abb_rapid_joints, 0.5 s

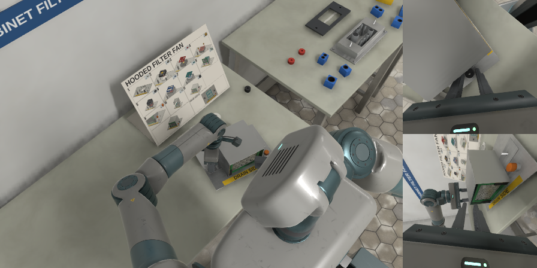R joints -58 35 9 122 -22 23 -34, 298 -314 121, 84 51 -19, -26 7 -96, 21. L joints 58 -14 -96 73 -120 83 -50, 443 -233 25, 0 0 -100, -65 76 0, 35. Torso joints 923. Camera 16 247 1273, 37 -37 -85, -72 -70 -1
T_ROB_R: MoveAbsJ [-57.8,35.3,8.6,121.6,-22.2,23.4,-34.0], vmax, fine, tool0;
T_ROB_R: g_MoveTo 20.8;
T_ROB_L: MoveAbsJ [58.1,-14.1,-95.9,72.7,-120.3,83.1,-49.6], vmax, fine, tool0;
T_ROB_L: g_MoveTo 34.6;
Set_torso [923.0];

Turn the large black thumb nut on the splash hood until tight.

T_ROB_R: MoveAbsJ [-57.8,35.3,8.6,121.6,-22.2,23.3,-33.9], vmax, fine, tool0;
T_ROB_L: MoveAbsJ [49.9,-14.0,-84.9,72.6,-131.5,91.1,13.0], vmax, fine, tool0;
T_ROB_L: g_MoveTo 29.6;
